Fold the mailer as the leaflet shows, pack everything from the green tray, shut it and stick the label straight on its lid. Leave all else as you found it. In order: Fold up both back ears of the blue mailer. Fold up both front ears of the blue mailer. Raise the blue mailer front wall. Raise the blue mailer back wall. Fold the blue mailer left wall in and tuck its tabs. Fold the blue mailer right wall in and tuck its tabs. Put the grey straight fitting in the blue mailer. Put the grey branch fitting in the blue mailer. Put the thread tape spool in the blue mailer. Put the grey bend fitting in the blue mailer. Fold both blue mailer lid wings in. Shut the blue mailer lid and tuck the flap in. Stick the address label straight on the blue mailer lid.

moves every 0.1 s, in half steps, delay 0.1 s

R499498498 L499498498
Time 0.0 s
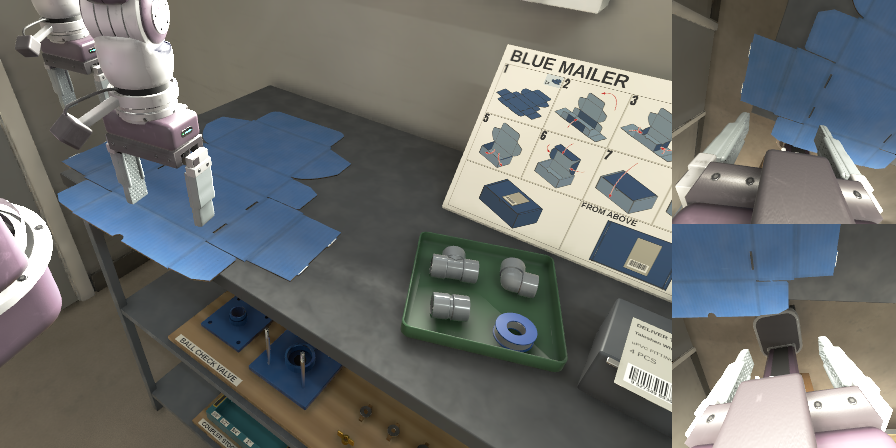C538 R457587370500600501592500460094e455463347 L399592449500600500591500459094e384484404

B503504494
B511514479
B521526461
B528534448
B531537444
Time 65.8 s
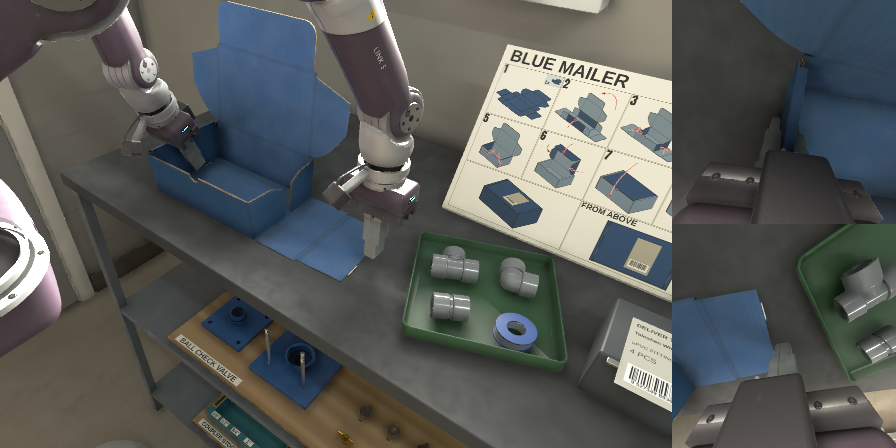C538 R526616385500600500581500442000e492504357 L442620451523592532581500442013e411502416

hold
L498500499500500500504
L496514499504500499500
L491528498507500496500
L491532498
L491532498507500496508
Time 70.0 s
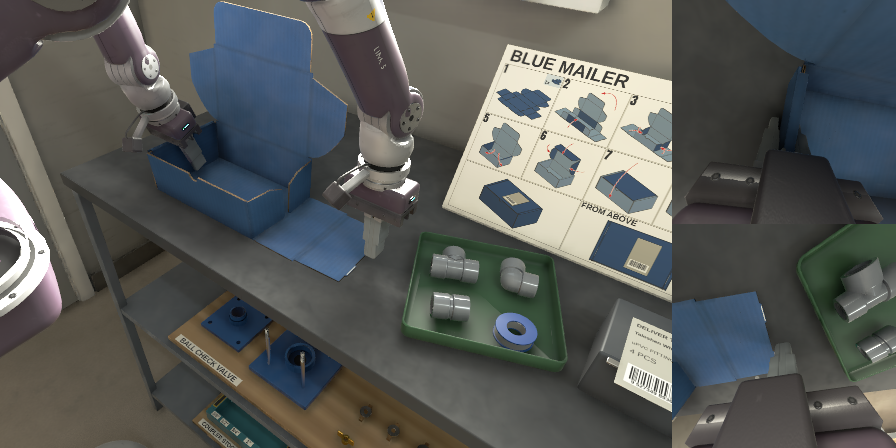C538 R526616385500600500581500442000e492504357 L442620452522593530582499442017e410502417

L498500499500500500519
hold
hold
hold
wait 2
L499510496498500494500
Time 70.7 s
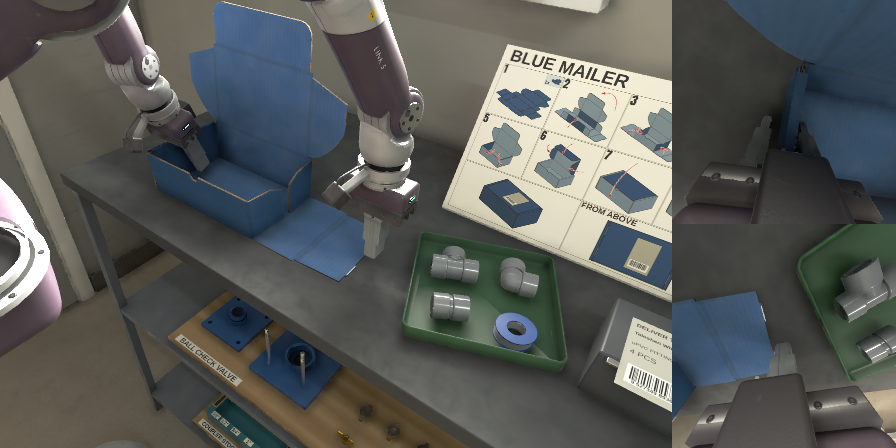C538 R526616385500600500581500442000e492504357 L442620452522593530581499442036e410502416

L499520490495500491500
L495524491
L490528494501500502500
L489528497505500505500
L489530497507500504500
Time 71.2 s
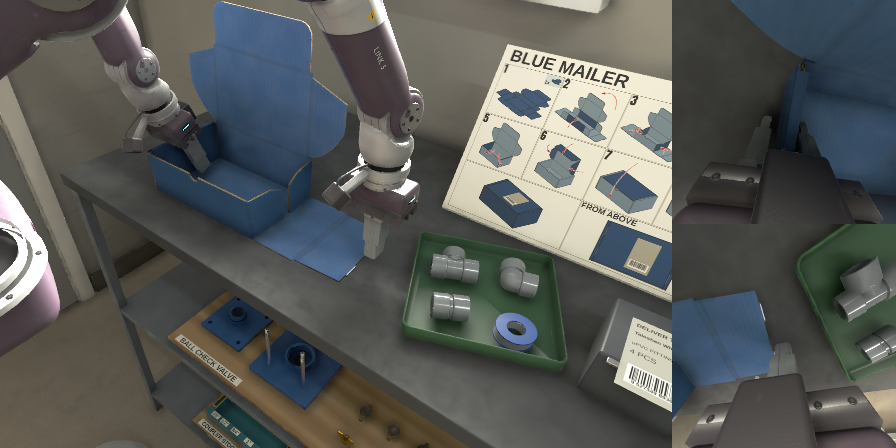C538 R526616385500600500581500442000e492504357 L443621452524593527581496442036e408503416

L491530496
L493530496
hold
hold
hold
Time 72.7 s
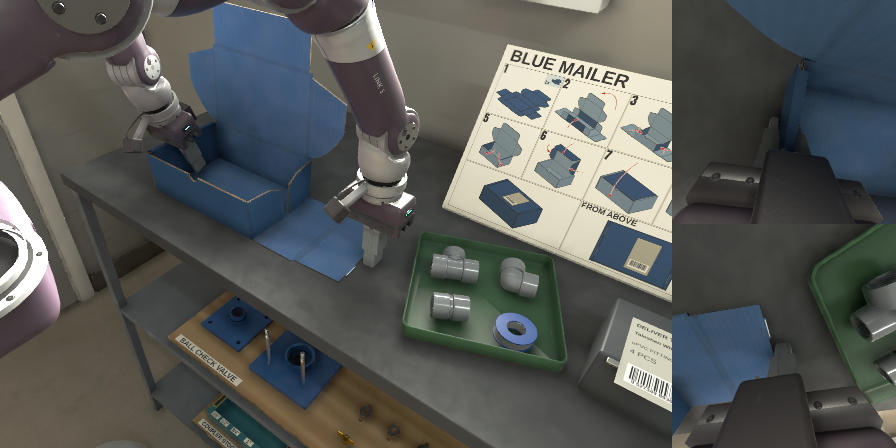C538 R526624389501600500581500442000e493512360 L442621451522594528581498442017e410503417

R488496508
R491490505501500502500
R491476505508500506500
R491466507518500514500
R487460512526502518500 L498516499
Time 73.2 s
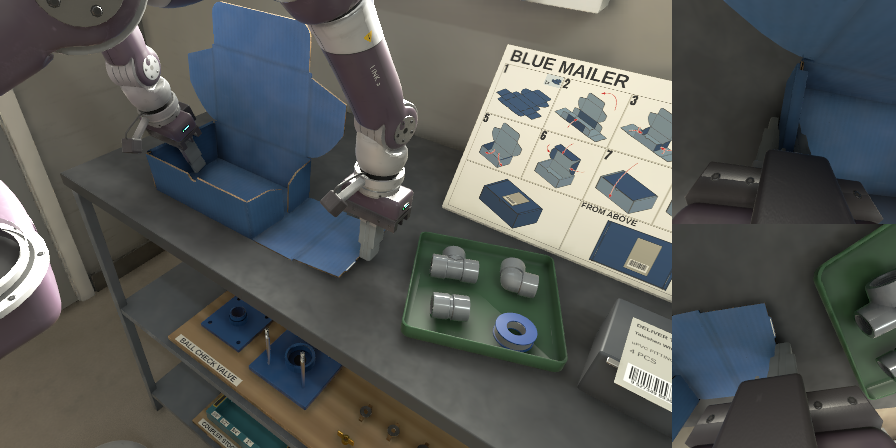C538 R524620390498600504581504442000e492510360 L442621451522594528581498442017e410503417

R483456515528502519500
R479456520530504519500
R474460526530504519500
R465474531526504518500
R458492535520504513500
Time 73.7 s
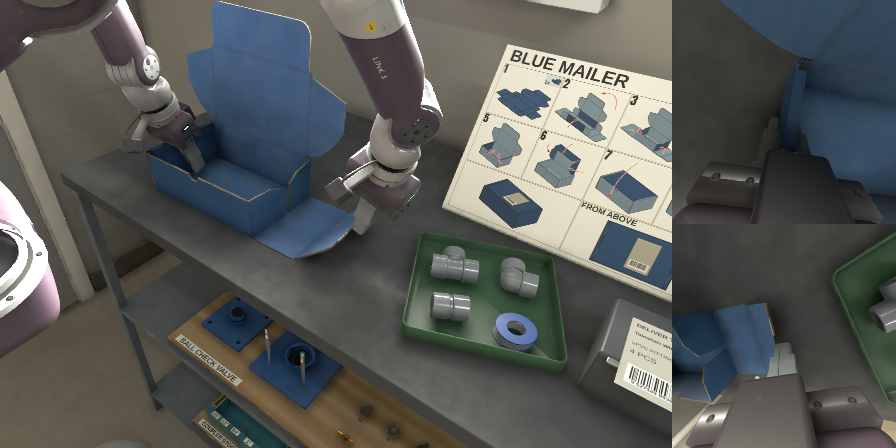C538 R520610395482594529577532445000e494503352 L442621451522594528582498442018e410503417

R452508536513502509500
R451518534507500504500 L498516499505500496500
R465532524502500501500
R476546511498500501500 L499516498
R481562507493498498500
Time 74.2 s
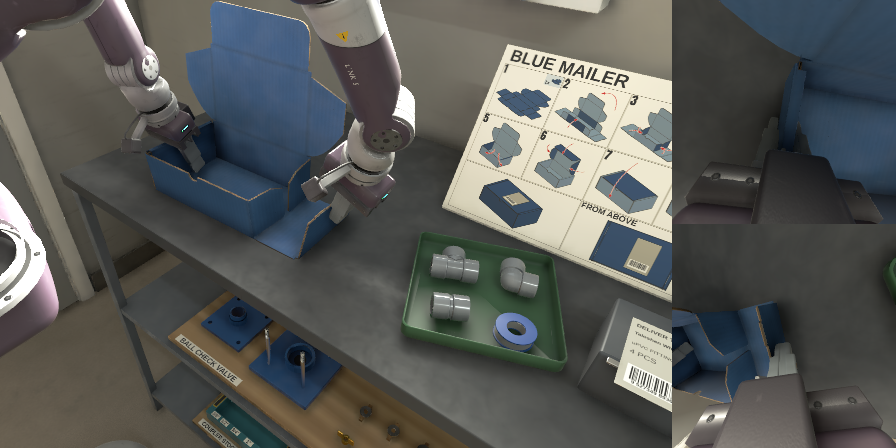C538 R511612402479591537575539447000e492504354 L442621451522594528582498442018e410503417

R494544508492498492500
hold
R492498502502502501500
R489482505513502509500
R490468507521504515500
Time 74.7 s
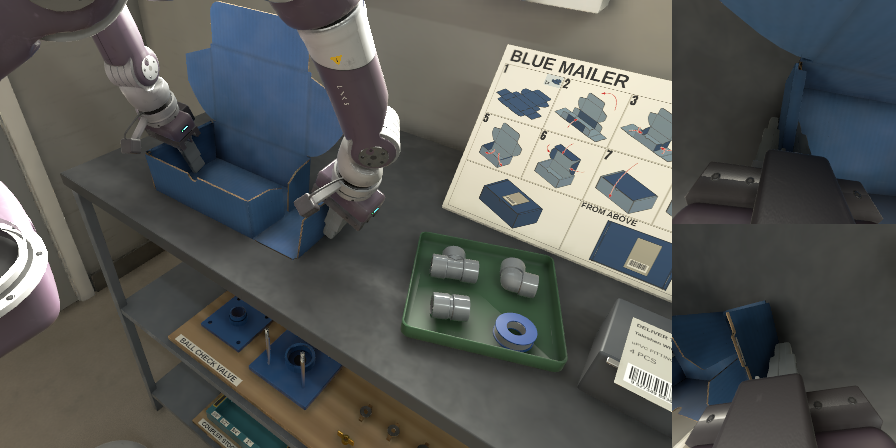C538 R509620403480592534576537446000e491509358 L442621451522593528582498442018e410503417

R490466507521504515500
R490472507518504514500
R490476509518504512500
R488478510518504512530
R490480507521506515500
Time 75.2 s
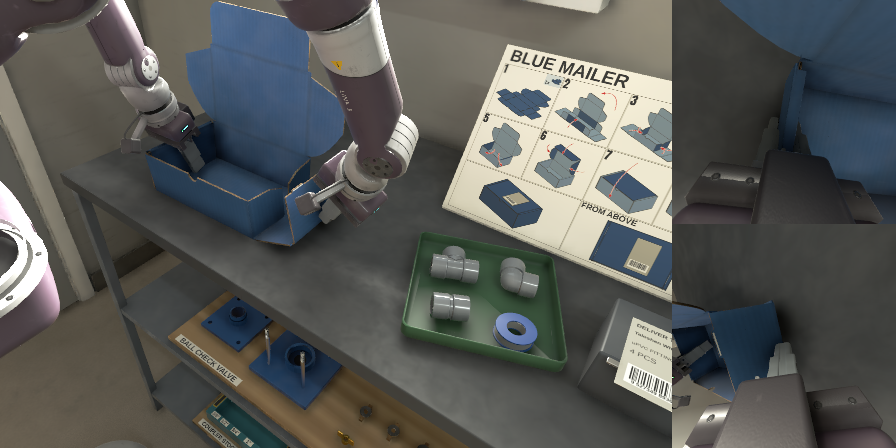C538 R508612404471581551568554452000e493508352 L442621451522594528582498442018e410503417

R491482505524508518540
R491490507519506516533
R486492510511502511520
R476486517
R464480527500500500493
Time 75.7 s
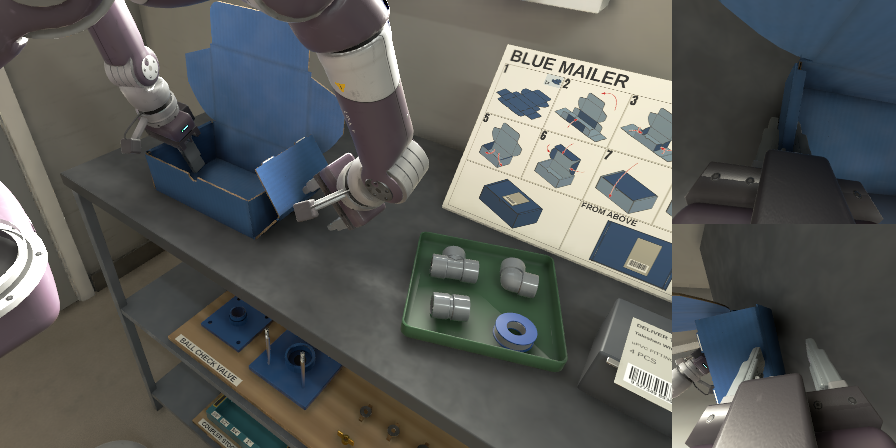C538 R505609406464568563559569458061e496510349 L442621451522594528582498442018e410503417

R457478533496500495500
R452480536491498490503
R454486536481494484500
R456492535474492480504
R456494535471494477500
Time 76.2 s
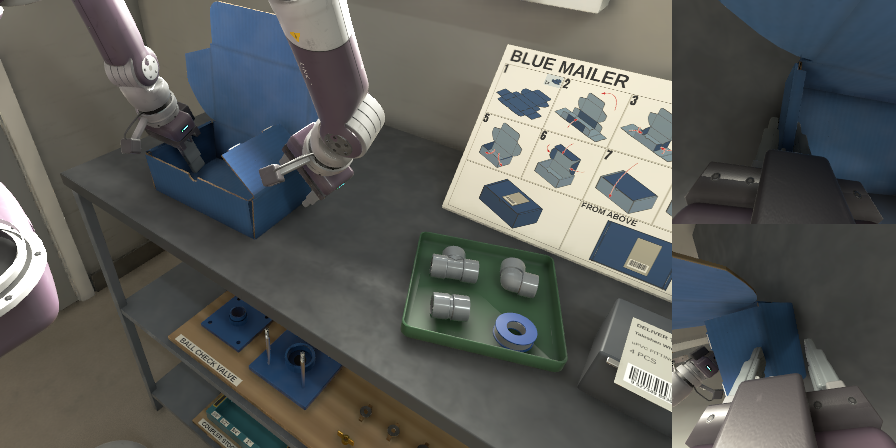C538 R494604414469577555565560454059e486502355 L442621451522594528582498443018e410503417

R454498536471494477500
R470500525476498473500
R491504513481500468496
R499508504483500467500
R502510501486502471491
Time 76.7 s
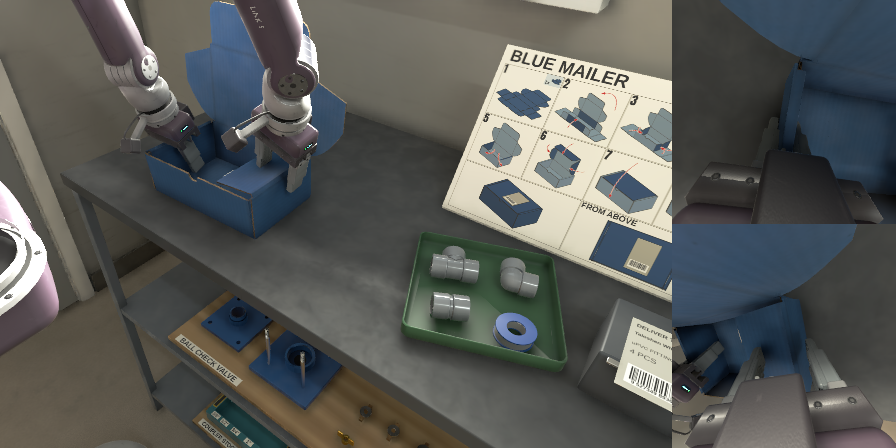C538 R486604420489593535578530445055e472494365 L441621451522593528582498443018e410503417

R504514501491502474500
R507518502495502476493
R509524502498502480500
R509530502501500481493
R509536502503500482500
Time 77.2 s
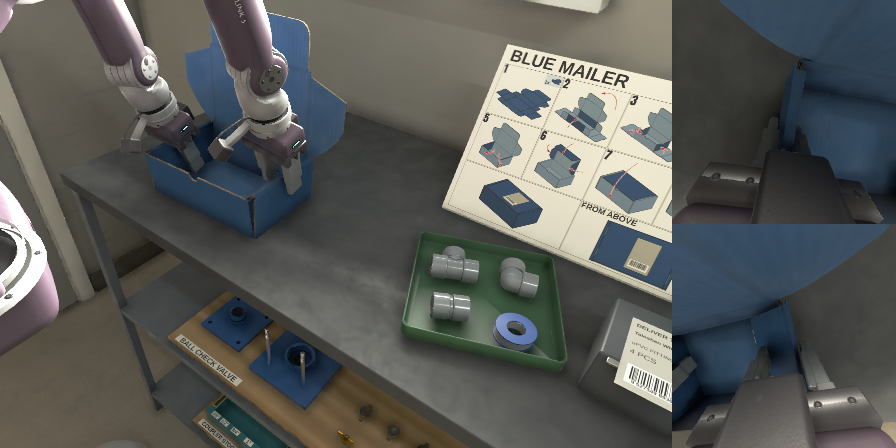C538 R488609421510595530581509442037e467494371 L441621451522593528582498443017e410503417

R510540499505502482496
R509534495505502482500
R507522496506500486500
R509516493504500493500
R514512490499500496467
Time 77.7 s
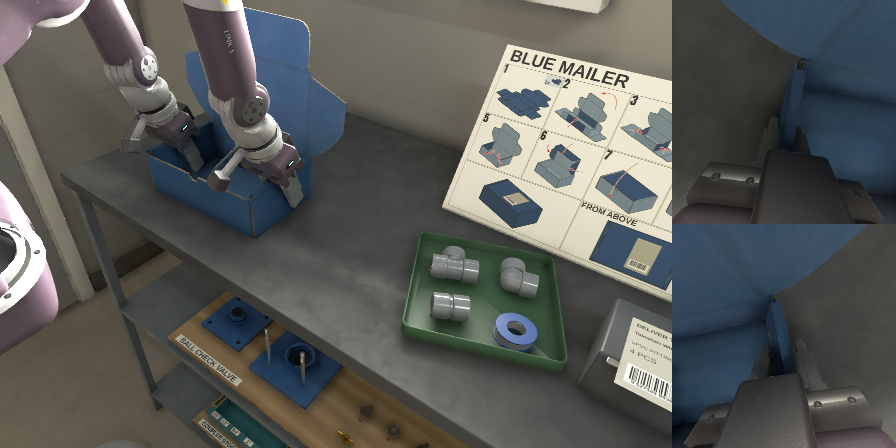C538 R490617421523591535582501442033e466500377 L441621451522593528582498442017e410503416

R514508490
R510502493
R508502492
hold
hold
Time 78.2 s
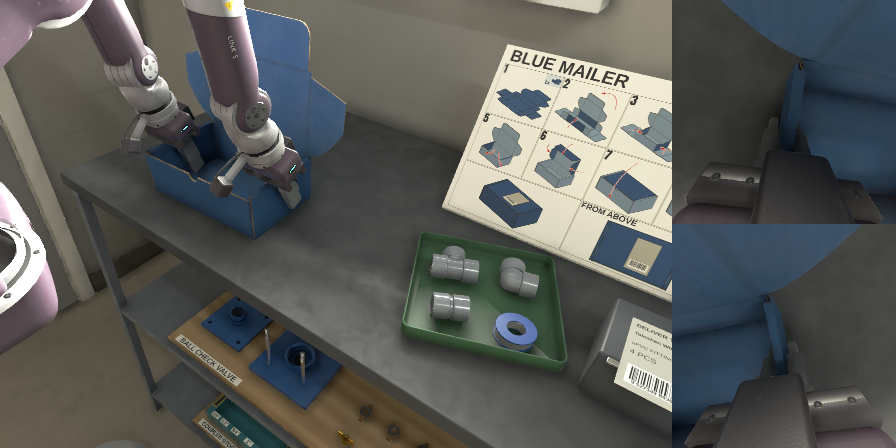C538 R491618420524591535582500443013e467501377 L442621451522593528582498442017e410503416

R506502492
R507506494
R507512494
R509520493
R509526493
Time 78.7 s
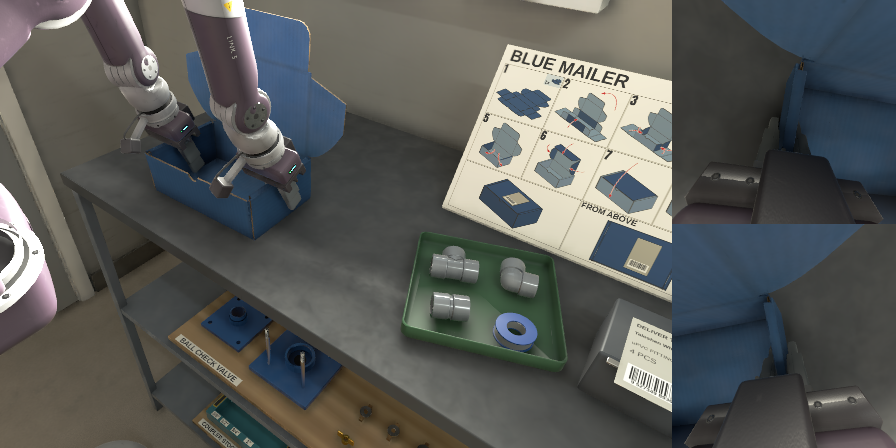C538 R491618420524591535582500443013e467501377 L442621451522593528582498442017e410503417

R509532493
R510538493500504500500
R510542491
R510544491498504501504
hold
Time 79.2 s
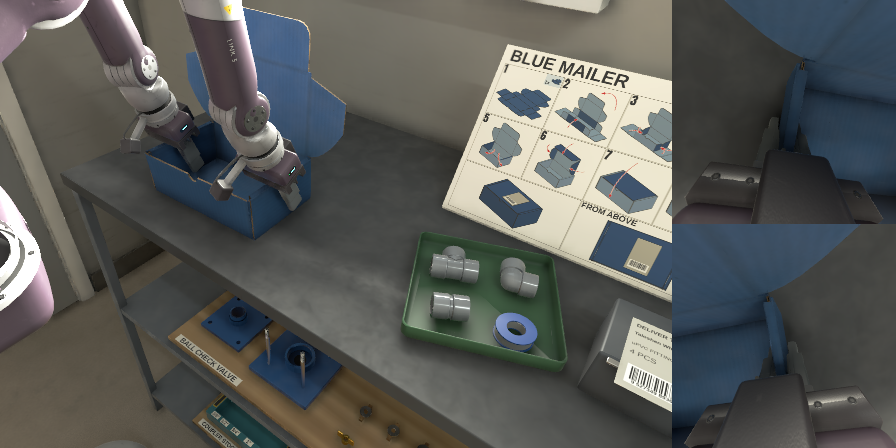C538 R491618420525590536582500443013e467502377 L441620451522593528582498443017e410503417

R510540491498504501507
R512536490
hold
R512534492
hold
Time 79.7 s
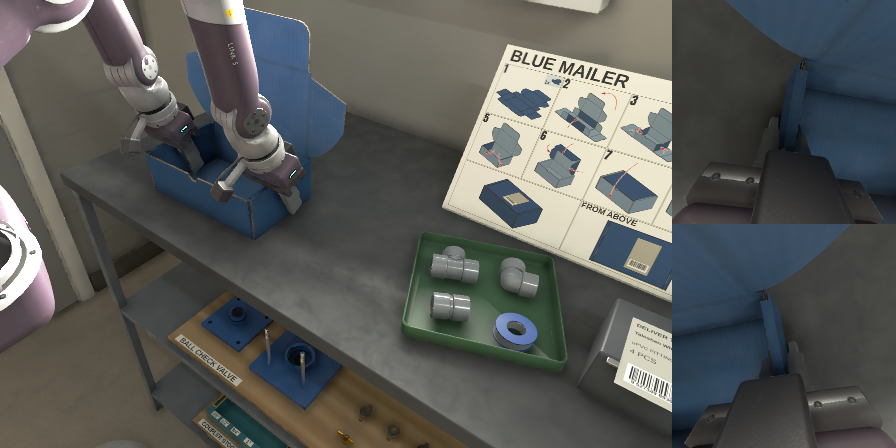C538 R491620420524591534582500442014e467503377 L441621451522593528582498443017e410503417

hold
R512534492
R512536492502502499510
hold
hold
hold
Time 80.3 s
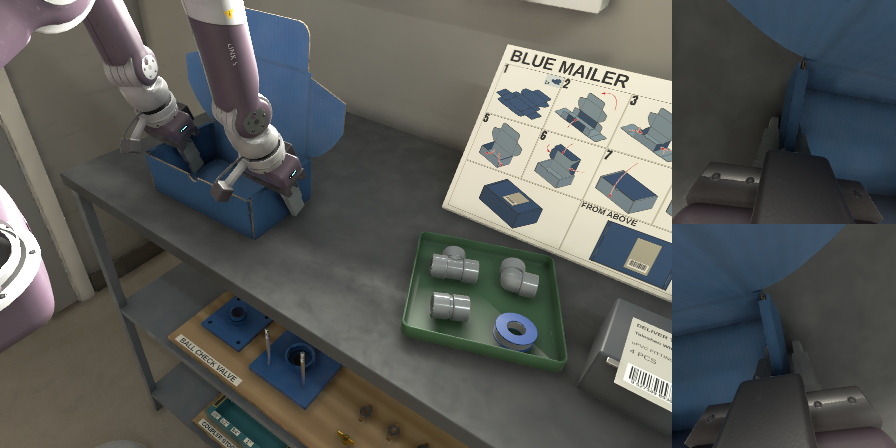C538 R491620420524592533581500442024e467503377 L441621451522593528582498443017e410503417

hold
R513532494505500496492
hold
hold
hold
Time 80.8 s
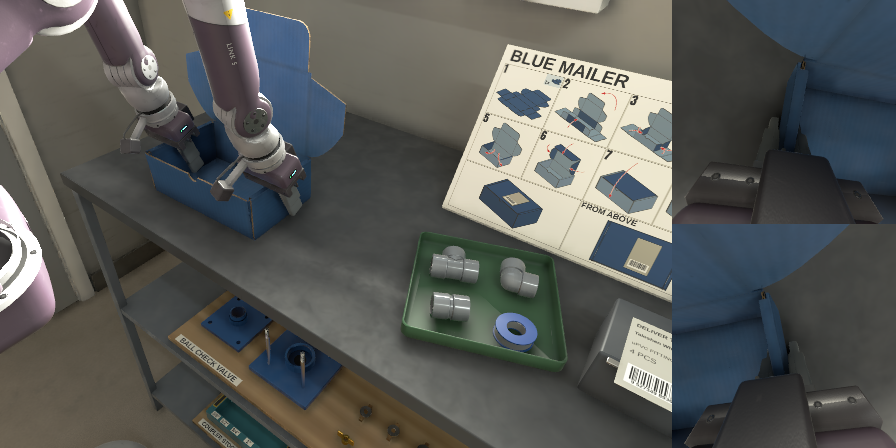C538 R491620419523592532582499442017e467503378 L441621451522593528582498443017e410503417

hold
R512532497 L504520499
L504524499
R510532497 L502528499
L502532499
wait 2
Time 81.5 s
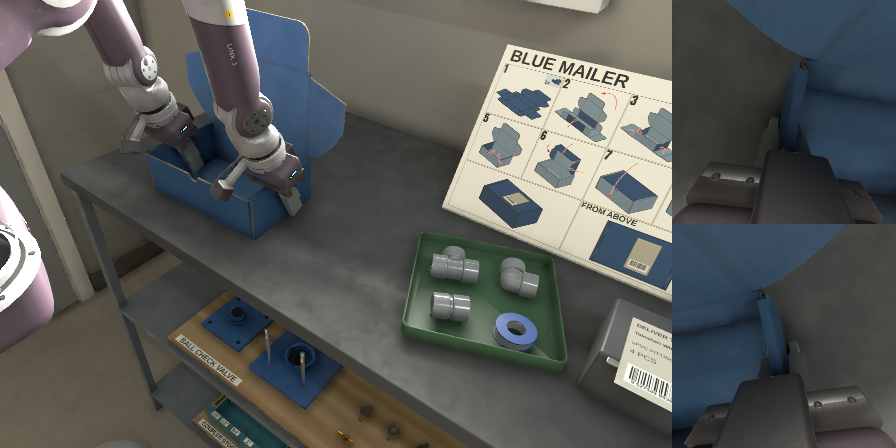C538 R491620419523592532581500442017e467503378 L441621451522594528582498442017e410503417

hold
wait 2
R510524497507500494521 L502520501508500498521
R510508497 L502506501508500498517
R508470498 L502468499
R507430496 L502426499
